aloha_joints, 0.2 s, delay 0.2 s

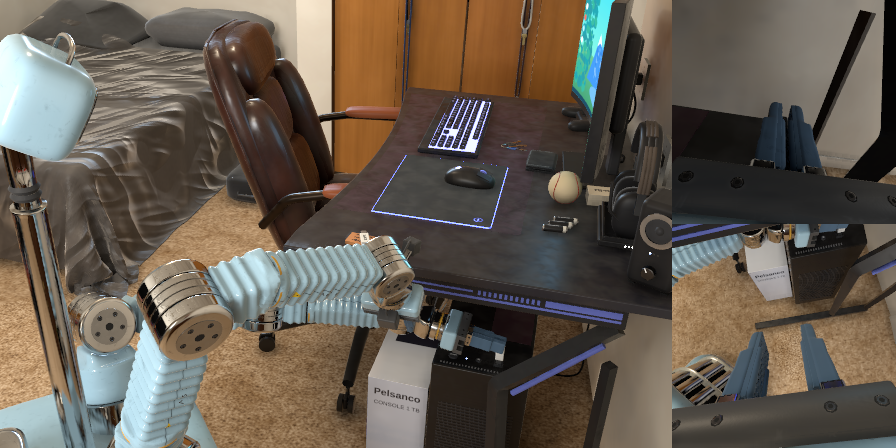R joints -38 4 -33 103 7 50 132, 519 -175 735, 40 40 -82, 71 -70 0, 34. L joints 10 100 81 37 -34 16 106, 846 -84 507, 69 -71 -14, -71 -70 0, 7. Torso joints 198. Camera -54 -1049 1473, 40 79 -47, 89 -45 0
[0.171, 1.740, 1.416, 0.640, -0.591, 0.282, 1.843, 0.07, -0.659, 0.062, -0.581, 1.804, 0.128, 0.865, 2.300, 0.36, 0.198]

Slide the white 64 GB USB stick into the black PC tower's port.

[0.169, 1.748, 1.427, 0.630, -0.589, 0.288, 1.828, 0.00, -0.659, 0.062, -0.581, 1.804, 0.128, 0.865, 2.300, 0.36, 0.198]
